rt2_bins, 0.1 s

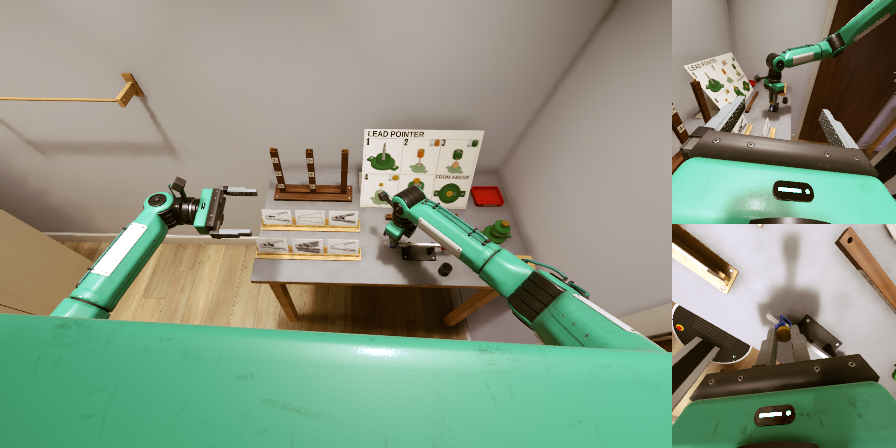R 596 -169 97, 0 0 -100, 77 -63 0, 21. L 521 248 329, 8 -99 -7, -100 -8 -6, 110. Base. Camera 125 5 911, 54 3 -84, 6 -100 0

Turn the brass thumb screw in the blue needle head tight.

0 128 129 128 128 128 127 254 128 128 128 128 128 128 0 128 128 128
